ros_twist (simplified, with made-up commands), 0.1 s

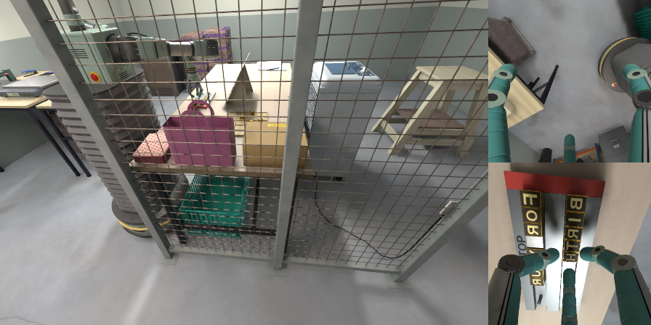R 434 -314 63, 0 0 -100, 38 93 0, 29, tips 0 -25 146, 22 12 147, -16 8 144. L 468 414 269, 0 0 -100, 0 -100 0, 142, tips 0 82 147, 71 -41 147, -71 -41 147. Base. Camera -905 -906 579, 76 16 -63, 17 -98 -5

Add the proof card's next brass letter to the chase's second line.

right_twist: {linear: {x: -0.234, y: -0.111, z: 0.001}, angular: {x: 0.01, y: 0.00, z: 1.13}}
right_gripper: {position: 0.034}
right_thumb: {thumb_x: 0.000, thumb_y: 0.000, thumb_z: 0.000}
right_index: {index_x: 0.000, index_y: 0.000, index_z: 0.000}
right_middle: {middle_x: -0.010, middle_y: 0.004, middle_z: 0.003}
left_twist: {linear: {x: 0.000, y: 0.000, z: 0.000}, angular: {x: 0.00, y: 0.00, z: 0.00}}
left_gripper: {position: 0.142}
left_thumb: {thumb_x: 0.000, thumb_y: 0.000, thumb_z: 0.000}
left_index: {index_x: 0.000, index_y: 0.000, index_z: 0.000}
left_middle: {middle_x: 0.000, middle_y: 0.000, middle_z: 0.000}
cmd_vel: {linear: {x: 0.000, y: 0.000}, angular: {z: 0.00}}
